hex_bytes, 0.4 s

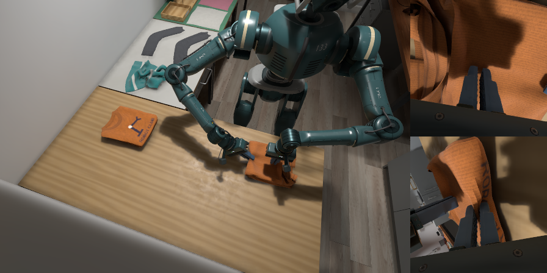R 217 856 383, 78 58 -23, -56 82 15, 6. L 320 853 364, 2 100 0, -96 2 27, 5. Base. Camera 1673, 1 87 50, 100 -1 0

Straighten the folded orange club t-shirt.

800800800800800800EF27FC7D7873800800800EE0800800800
